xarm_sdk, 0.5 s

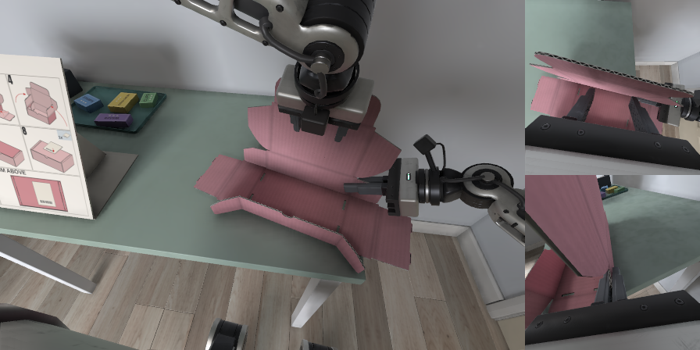R 453 -105 36, 18 88 -45, 98 -20 0, 2. L 446 -11 178, 46 -8 -88, -17 -98 0, 61. Base. Head 12 50. Camera 115 16 434, 63 13 -77, 21 -98 0
right.set_servo_cartesian([452.7, -105.2, 35.5, -179.4, -63.2, 77.9])
right.set_gripper_position(19)
left.set_servo_cartesian([445.8, -11.3, 178.0, -179.8, -27.8, -10.1])
left.set_gripper_position(474)
base.move(0.0, 0.0, 0.0)
head.move(12.0, 50.0)

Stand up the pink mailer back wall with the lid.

right.set_servo_cartesian([448.4, -126.1, 33.6, -181.0, -62.9, 78.7])
right.set_gripper_position(0)
left.set_servo_cartesian([508.1, -41.2, 158.1, -181.0, -27.8, -9.8])
left.set_gripper_position(350)
head.move(12.1, 50.0)
